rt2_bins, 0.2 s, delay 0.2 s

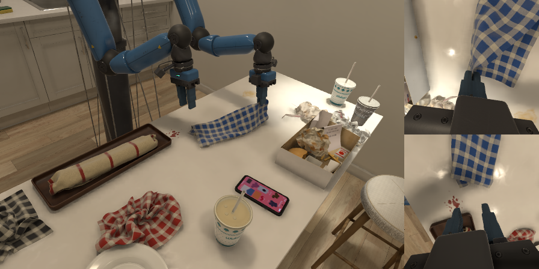R 505 -75 1064, 23 0 -97, 97 -4 22, 36. L 644 208 1030, 24 0 -97, -96 15 -23, 3. Base. Camera 1043 -650 1560, -49 61 -63, 73 67 9

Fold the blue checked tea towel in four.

0 128 128 128 128 128 128 158 140 126 123 129 126 127 245 128 128 128
